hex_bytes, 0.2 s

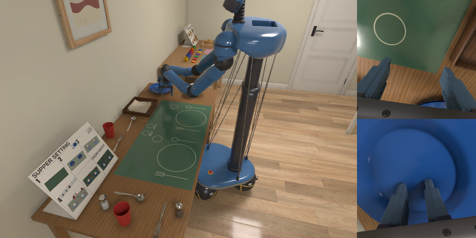R -178 931 1917, -25 97 6, 94 26 -24, 28. L -105 846 1635, 2 99 14, -99 0 17, 78. Base. Camera 1719, 0 56 83, 100 1 0

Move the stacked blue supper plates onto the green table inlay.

80180980A800800800B518008008008008008002A5800800800
